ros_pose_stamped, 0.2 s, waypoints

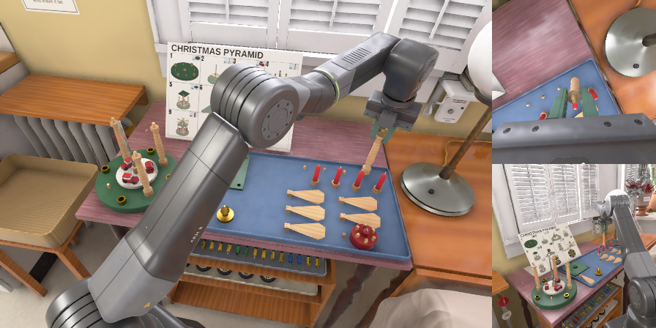R 756 -258 158, 21 1 -98, 0 -100 -1, 21. Base. Camera 61 -282 643, 60 38 -70, 54 -84 1
pose: {position: {x: 0.7558, y: -0.2576, z: 0.1584}, orientation: {x: -0.994, y: -0.001, z: -0.105, w: 0.003}}
gripper: {position: 0.0206}
base: {forward: 0.0000, left: 0.0000, turn_left: 0.000}

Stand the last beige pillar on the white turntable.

pose: {position: {x: 0.7439, y: -0.2341, z: 0.1802}, orientation: {x: -0.994, y: -0.018, z: -0.108, w: 0.004}}
gripper: {position: 0.0147}
base: {forward: -0.0002, left: 0.0002, turn_left: 0.000}
